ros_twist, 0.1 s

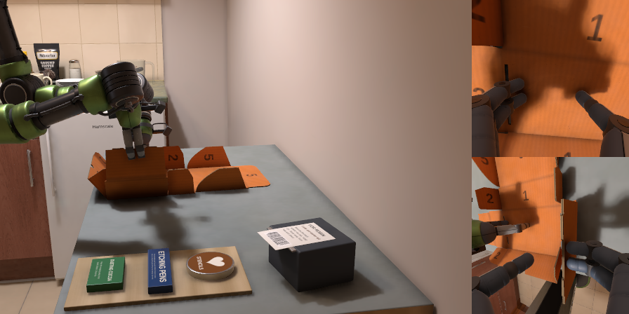R 472 -135 135, 9 41 -91, 8 -91 -40, 40, tips 0 -29 129, 12 28 131, -12 28 131. L 483 45 20, 0 0 -100, 7 -100 0, 71, tips 0 45 146, 12 -44 147, -12 -41 147. Base. Camera 523 -1341 444, 15 95 -27, 99 -16 0

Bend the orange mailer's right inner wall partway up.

right_twist: {linear: {x: 0.034, y: 0.075, z: 0.026}, angular: {x: -1.02, y: -0.28, z: -0.08}}
right_gripper: {position: 0.057}
right_thumb: {thumb_x: 0.000, thumb_y: -0.080, thumb_z: 0.110}
right_index: {index_x: 0.000, index_y: 0.080, index_z: 0.110}
right_middle: {middle_x: 0.000, middle_y: 0.108, middle_z: 0.120}
left_twist: {linear: {x: -0.063, y: 0.088, z: 0.195}, angular: {x: -0.19, y: -0.36, z: 0.44}}
left_gripper: {position: 0.054}
left_thumb: {thumb_x: 0.000, thumb_y: -0.072, thumb_z: -0.107}
left_index: {index_x: 0.000, index_y: 0.081, index_z: -0.098}
left_middle: {middle_x: 0.000, middle_y: 0.046, middle_z: -0.107}
cmd_vel: {linear: {x: 0.000, y: 0.000}, angular: {z: 0.00}}
